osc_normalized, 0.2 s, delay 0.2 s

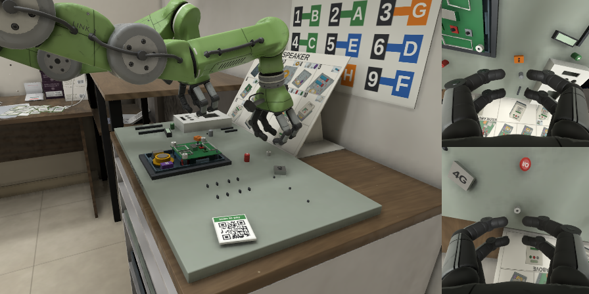R 692 -92 920, 18 5 -98, -31 95 -1, 21, tips 18 -18 131, 18 18 131, -18 18 131, -18 -18 130. L 547 76 965, 19 4 -98, -23 97 0, 31, tips 19 24 131, 18 -23 131, -18 -24 131, -18 24 131. Base. Camera 272 -703 1184, 37 85 -36, 92 -40 1

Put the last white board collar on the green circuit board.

[-0.002, 0.001, -0.002, 0.000, 0.000, 0.000, 0.67, 0.000, 0.000, 0.000, 0.000, 0.000, 0.000, 0.000, 0.000, 0.000, 0.000, 0.000, 0.000, 0.016, 0.038, 0.000, 0.003, 0.002, 0.026, 0.51, 0.000, 0.000, 0.000, 0.000, 0.000, 0.000, 0.000, 0.000, 0.000, 0.000, 0.000, 0.000, 0.000, 0.000, 0.000]
